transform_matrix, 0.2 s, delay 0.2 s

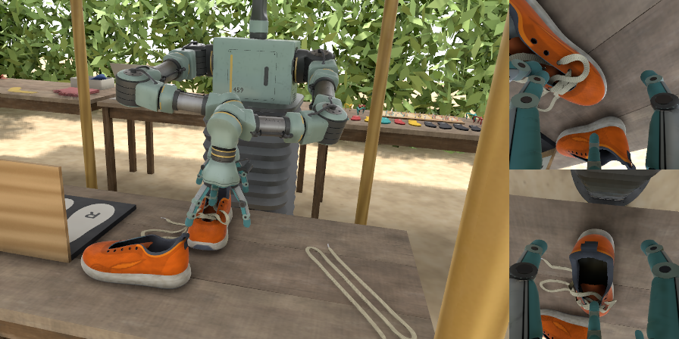R 391 -16 90, 2 -9 -100, 41 91 -7, 142, tips 0 -82 146, 71 41 146, -68 40 148. L 558 27 89, 1 -9 -100, 7 99 -9, 142, tips 0 82 147, 70 -40 148, -71 -41 147. Base. Camera 1478 313 535, -93 -19 -32, -22 97 5
right matrix: -0.910 0.415 0.023 0.391 0.411 0.907 -0.089 -0.016 -0.058 -0.072 -0.996 0.090; gripper: 0.142; thumb: 0.000 -0.082 0.146; index: 0.071 0.041 0.146; middle: -0.068 0.040 0.148
left matrix: -0.997 0.070 0.011 0.558 0.069 0.994 -0.090 0.027 -0.017 -0.089 -0.996 0.089; gripper: 0.142; thumb: 0.000 0.082 0.147; index: 0.070 -0.040 0.148; middle: -0.071 -0.041 0.147
base: 0.000 0.000 0.000

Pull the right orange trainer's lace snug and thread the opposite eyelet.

right matrix: -0.906 0.423 0.026 0.391 0.420 0.904 -0.083 -0.009 -0.059 -0.064 -0.996 0.122; middle: -0.084 0.047 0.140
left matrix: -0.997 0.080 0.008 0.553 0.079 0.993 -0.087 0.034 -0.015 -0.086 -0.996 0.120; thumb: 0.000 0.082 0.146; index: 0.083 -0.043 0.140
